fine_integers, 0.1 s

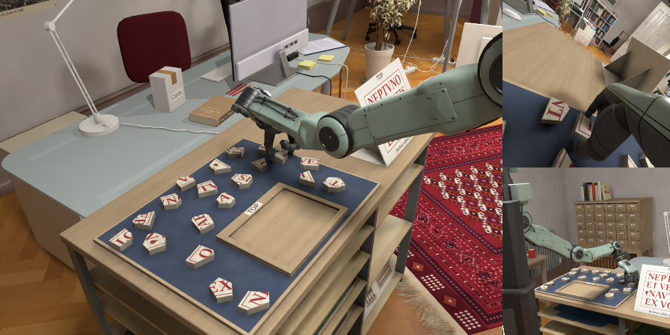R 572 -495 32, 0 0 -100, -60 -80 0, 35, tips 19 19 148, 19 93 150, 8 53 90, -13 48 80. Base. Camera 276 681 777, 27 -79 -55, -96 -29 -5
57232,-49520,3193,29805,-9886,-26,3462,1917,1913,14838,1944,9304,14967,781,5266,8973,-1319,4848,8027,0,0,0

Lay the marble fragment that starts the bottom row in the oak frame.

57274,-49397,3575,29850,-9757,-28,2655,2017,2713,14838,2044,8604,14967,781,5266,8773,-1319,4848,7727,1,0,-5
